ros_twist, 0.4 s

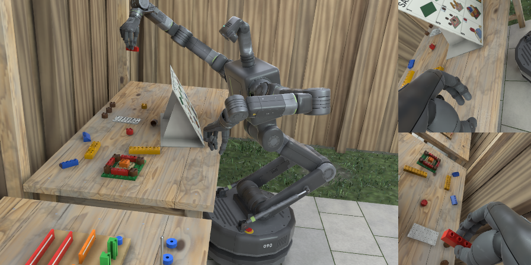R 600 -264 352, 0 0 -100, 62 79 0, 10, tips 15 33 124, 24 59 125, 7 58 125, -10 43 56, -22 42 50. L 388 435 107, 0 0 -100, -26 96 0, 28, tips 15 -25 124, 24 -68 125, 6 -68 125, -10 -40 66, -21 -39 60. Base. Camera 887 1687 724, -30 -88 -38, -95 30 6

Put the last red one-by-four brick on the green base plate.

right_twist: {linear: {x: 0.000, y: 0.002, z: -0.001}, angular: {x: 0.00, y: -0.01, z: -0.02}}
right_gripper: {position: 0.000}
right_thumb: {thumb_x: 0.004, thumb_y: 0.000, thumb_z: 0.000}
right_index: {index_x: 0.000, index_y: 0.000, index_z: 0.000}
right_middle: {middle_x: 0.000, middle_y: 0.000, middle_z: 0.000}
right_ring: {ring_x: 0.000, ring_y: 0.000, ring_z: 0.000}
right_little: {little_x: 0.000, little_y: 0.000, little_z: 0.000}
left_twist: {linear: {x: 0.000, y: 0.001, z: 0.000}, angular: {x: 0.00, y: 0.00, z: 0.00}}
left_gripper: {position: 0.028}
left_thumb: {thumb_x: 0.000, thumb_y: 0.000, thumb_z: 0.000}
left_index: {index_x: 0.000, index_y: 0.000, index_z: 0.000}
left_middle: {middle_x: 0.000, middle_y: 0.000, middle_z: 0.000}
left_ring: {ring_x: 0.000, ring_y: 0.000, ring_z: 0.000}
left_little: {little_x: 0.000, little_y: 0.000, little_z: 0.000}
cmd_vel: {linear: {x: -0.028, y: 0.130}, angular: {z: -0.001}}
